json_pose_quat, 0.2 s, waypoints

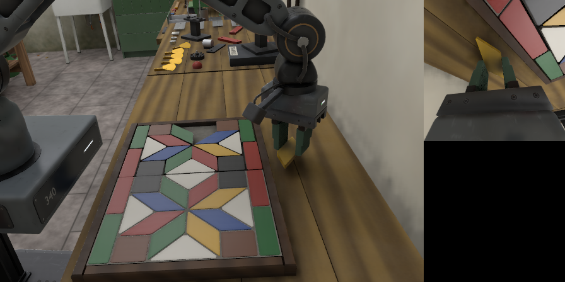R 602 39 32, 0 0 -100, -87 50 0, 30. Camera 541 -528 365, -12 86 -50, 99 10 -6
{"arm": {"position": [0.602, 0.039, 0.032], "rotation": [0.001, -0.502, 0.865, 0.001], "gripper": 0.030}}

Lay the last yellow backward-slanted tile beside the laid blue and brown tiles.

{"arm": {"position": [0.599, 0.041, 0.055], "rotation": [0.000, -0.499, 0.867, -0.003], "gripper": 0.024}}
